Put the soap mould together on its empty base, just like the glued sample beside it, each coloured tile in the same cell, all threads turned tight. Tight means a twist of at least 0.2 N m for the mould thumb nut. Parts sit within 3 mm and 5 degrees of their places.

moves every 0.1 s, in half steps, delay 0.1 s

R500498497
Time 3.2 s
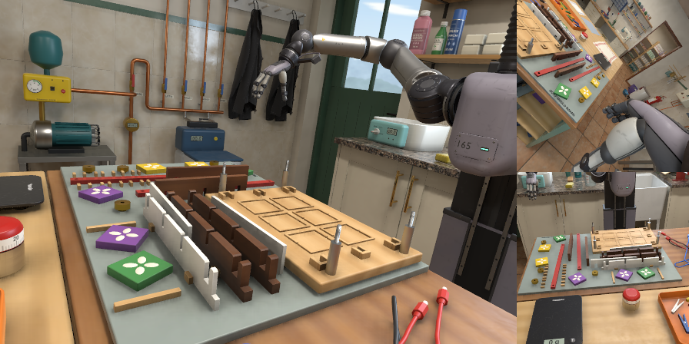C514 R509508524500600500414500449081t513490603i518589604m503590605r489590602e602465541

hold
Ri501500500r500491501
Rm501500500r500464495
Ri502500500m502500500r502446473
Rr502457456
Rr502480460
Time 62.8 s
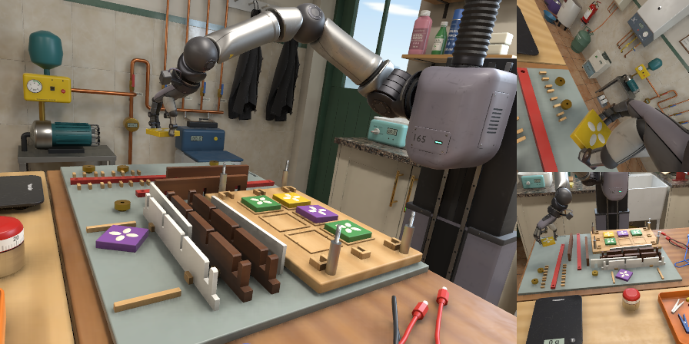C514 R448531454499600502421498561053t514506604i518571606m503571606r491534555e525459480

R594498410501460499500
R593498409501458499500
R593498409503458497500e528468477
R591498410503458497500
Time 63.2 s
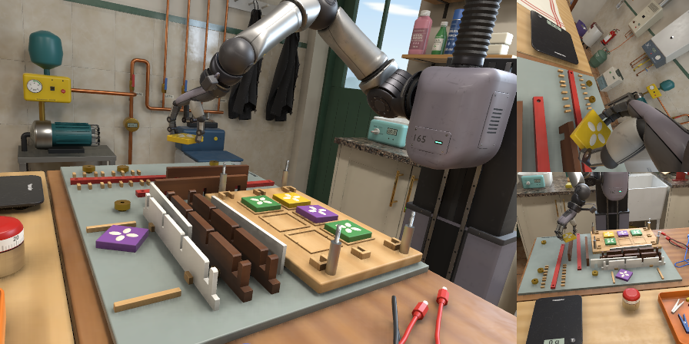C514 R464531438498600503408497539053t514506604i518571606m503571606r491534555e530451479

R591498410503460497500
R591498410501460499500
R593500409501460499500
R594500410503458497500
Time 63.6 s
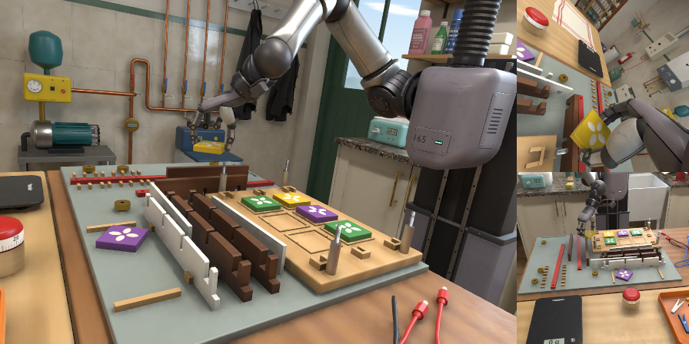C514 R480531422498600505401497514053t514506604i518571606m503571606r491534555e535447474

R594498410503458497500
R591498410503460497500
R591498410503460497500
R591500410503460497500
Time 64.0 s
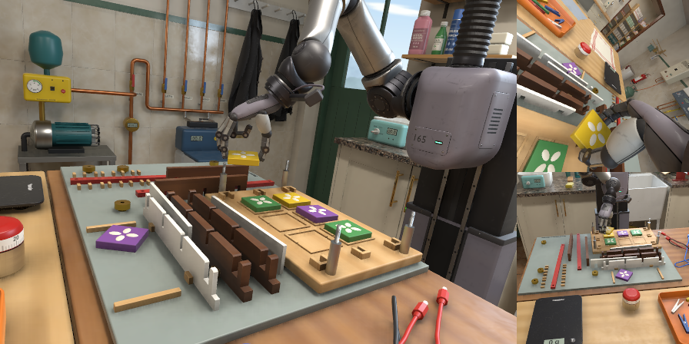C514 R497531406497600506401498488053t514506604i518571606m503571606r491534555e538445467

R593500409503458497500
R591500410503458497500e523502450
R590502412501460499500
R584520420501464499500
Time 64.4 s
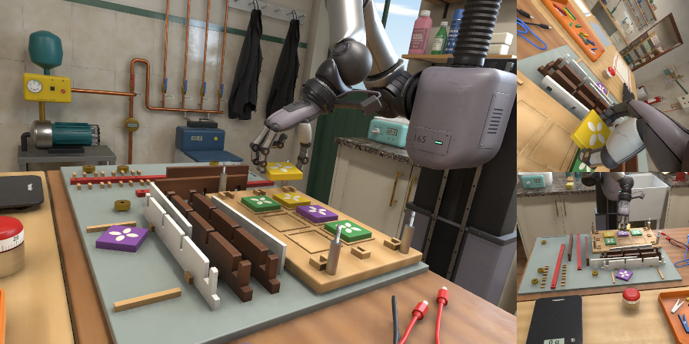C514 R513531390497600508407500463053t514506604i518571606m503571606r491534555e542445458

R572544433501468499500
R548570455500478497500
R524584476
R509578492
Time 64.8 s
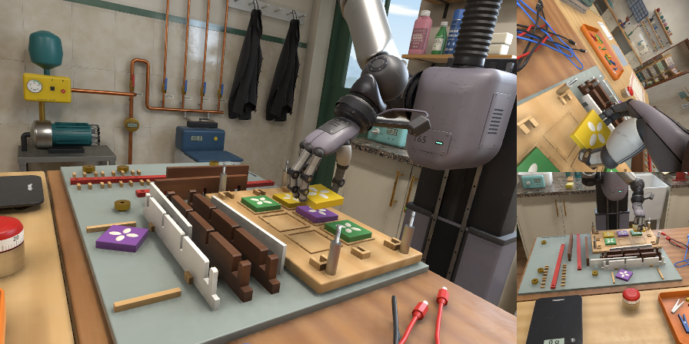C514 R526538377496600508416501445053t514506604i518571606m503571606r491534555e544449448

R503560500
R501532501500500500500
hold
R500502500
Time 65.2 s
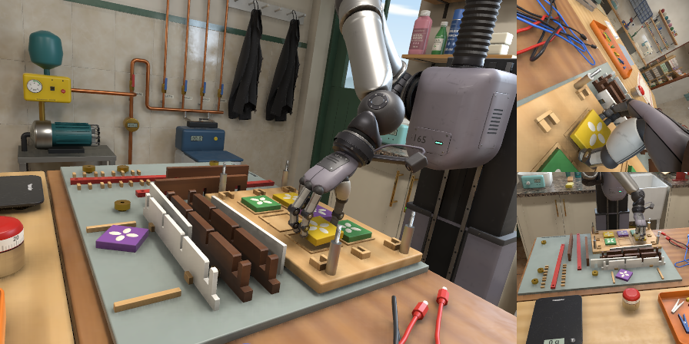C514 R527549376497600508417502444053t514506604i518571606m503571606r491534555e544454442

hold
hold
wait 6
R499502501498500504500
R499504501497500505500
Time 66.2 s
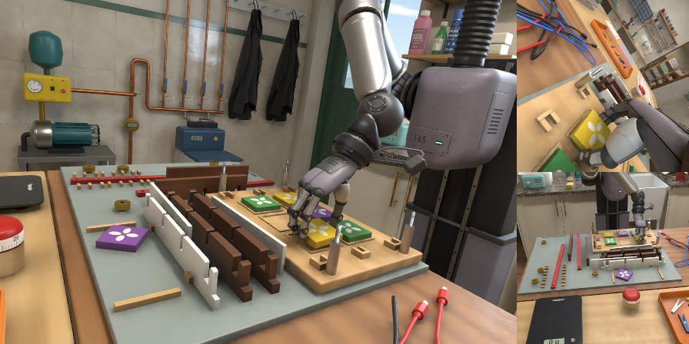C514 R527550376497600508417502444053t514506604i518571606m503571606r491534555e544455442

R499506501497500508500
R499504499
R499504496498500504500
R499502496497500503500
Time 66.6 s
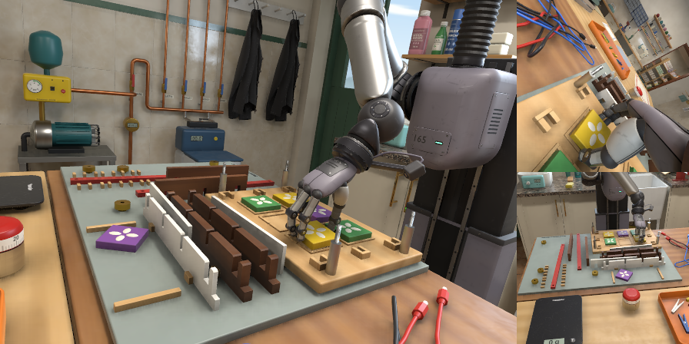C514 R526551376493600506417497444053t514506604i518571606m503571606r491534555e545455441

R499502499493500501500
R500504503487500498500
R501504504486500496500
R501504504489500497500
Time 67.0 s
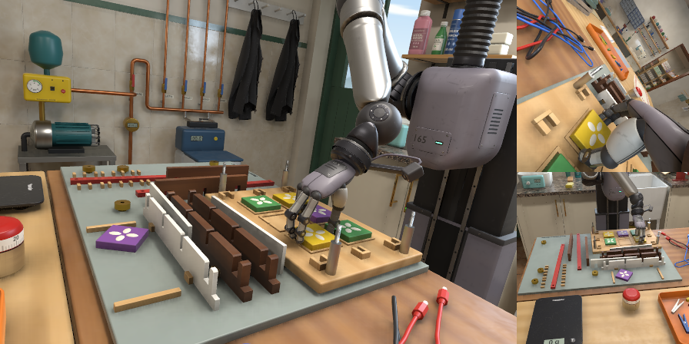C514 R526552376493600501417495444053t514505604i518570606m503571606r491534555e544455441

R503502503
Ri499502499m501502499
Ri499505498m502503498
Ri499507497m502504497
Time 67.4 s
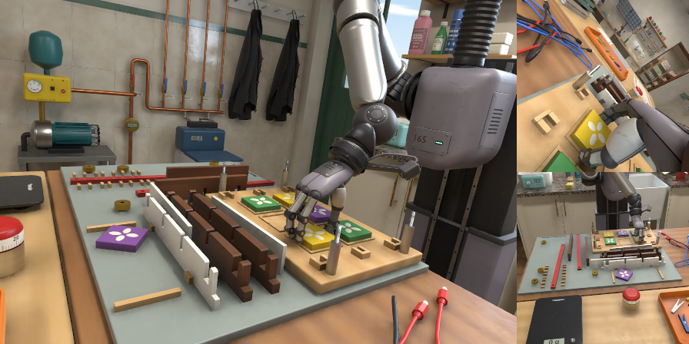C514 R526552376494600498417494445053t514506604i518572606m503572606r491534555e543455442

Rm502502496
Ri500499500m501499498
Ri501496501m499498501
Rt498495501i503499502m500501503
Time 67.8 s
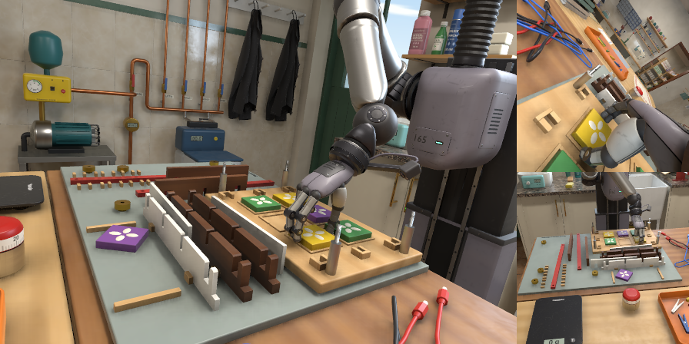C514 R527552376494600498417494445055t514508604i517576604m505574602r491534555e543455442

Rt498490501i503504501m500506503
R500498500t498489500
R500486500t498491499m501503500
R504468504i500501500
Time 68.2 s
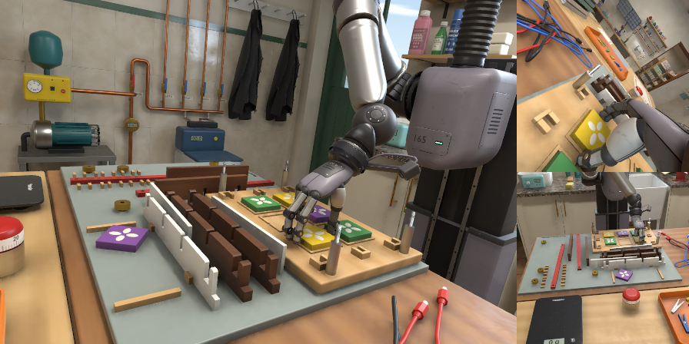C514 R526552376494600498417494445066t513500605i520579605m505579606r491534555e543455442

R509448525
R514440552t501502500
R518454583
R524476605t501504500
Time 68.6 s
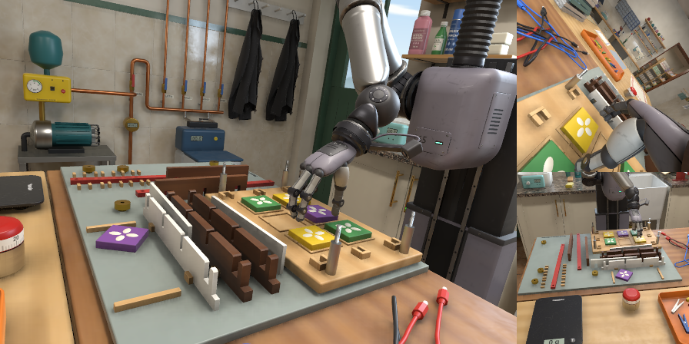C514 R527543382494600497417493445070t512497604i520579605m506579605r491534555e544449448

R525502609499500499500
R524518599t500501500
R516532566
R508536530
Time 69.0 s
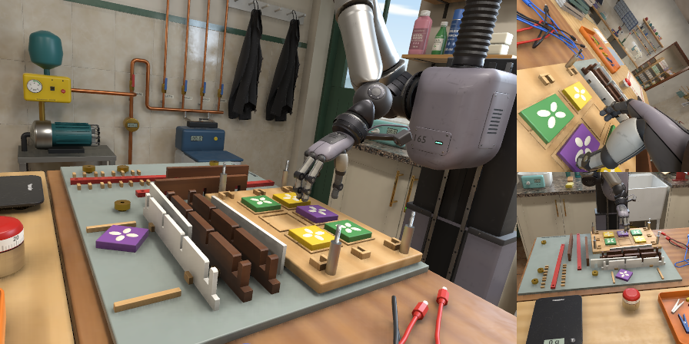C514 R531544400494600496417493444067t513500604i520579605m506579605r491534555e543443461

R504528507
hold
hold
hold
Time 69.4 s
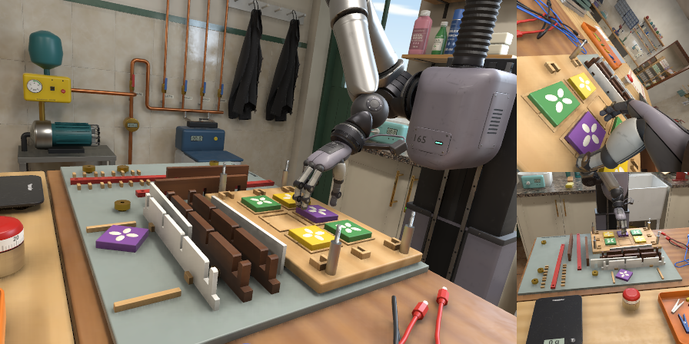C514 R532548403494600497417494445067t513499604i520579605m506579605r491534555e541445460

hold
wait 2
R501506499
R501514499
R500520497
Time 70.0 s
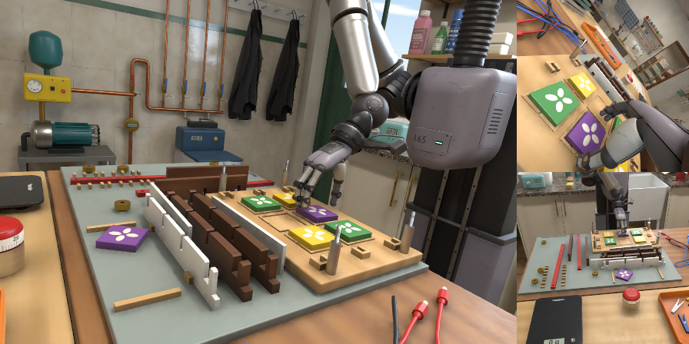C514 R532548403494600497417493445067t513499604i520579605m506579605r491534555e540446460

R500520497500502500500
R501514499
hold
hold
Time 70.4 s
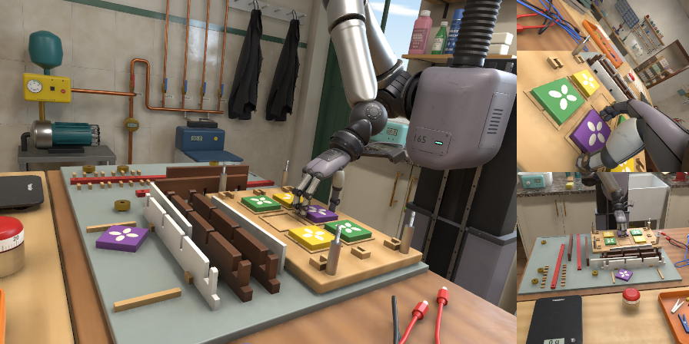C514 R532552402494600497417494445067t513499604i520579605m506579605r491534555e539448458

hold
Rt501508500i498494500m498494500
Rt501509500i498493500m498493500
Ri498494500m498494500
Rt501508500
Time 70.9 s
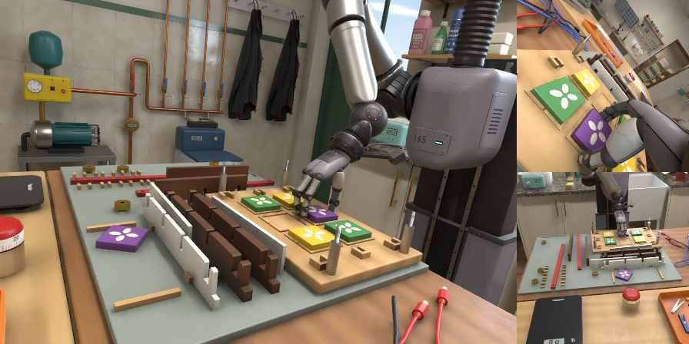C514 R532552402494600497417494445058t513504604i519575605m504575605r491534555e539448458

Rt502510500
Rt502512501i500498500
Rt502513501m500498500
Rt502513500i500496500m500497500
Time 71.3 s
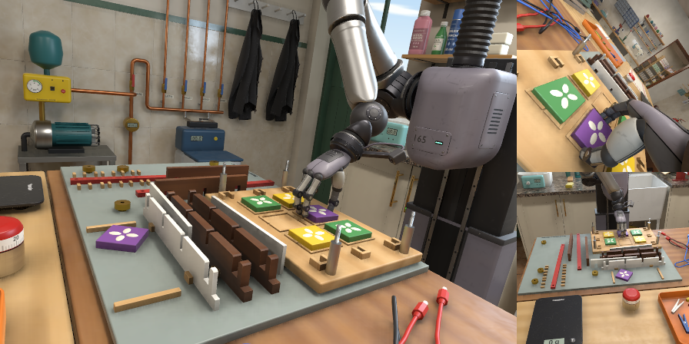C514 R532552403495600497417494445053t514508604i518573605m503573605r491534555e539448458

Rt502513499i499495500m500495500
Ri499493500m500493499
Ri499491500m500492499
hold
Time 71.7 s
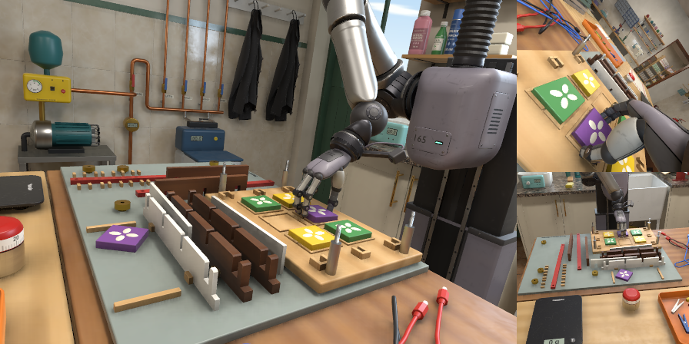C514 R532552403495600497417494445052t514509605i517574605m503573606r491534555e539448458

hold
R501494499504500502500
R501488499510500499500
R503480497517498498500
